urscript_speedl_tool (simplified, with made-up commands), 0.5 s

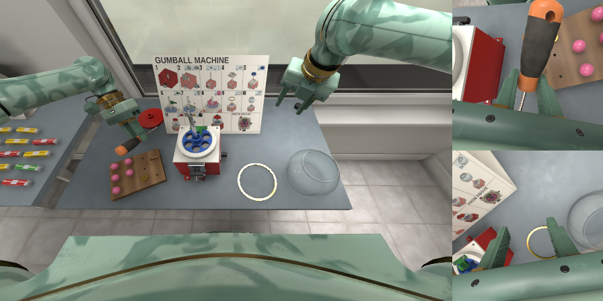R 185 313 334, -6 98 18, 91 13 -39, 54. L -297 428 297, 35 80 -48, -91 42 4, 26. Base. Head 0 60. Camera 555, 0 86 50, 100 0 0

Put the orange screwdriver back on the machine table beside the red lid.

right: speedl(in_tool([0.093, 0.103, 0.029, -0.25, 0.13, 0.14]), a=5)
right: rq_move(130)
left: speedl(in_tool([-0.065, 0.138, -0.018, -0.70, -0.01, 1.29]), a=5)
left: rq_move(255)
set_base([0.000, 0.000, 0.000])
set_head([0.00, 0.00])
